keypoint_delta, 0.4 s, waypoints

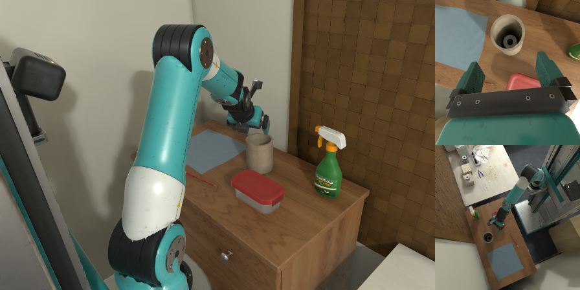R 73 482 955, 25 76 61, 92 1 -39, 94. Camera 698, -3 50 87, 100 7 0

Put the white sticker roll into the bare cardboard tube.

done
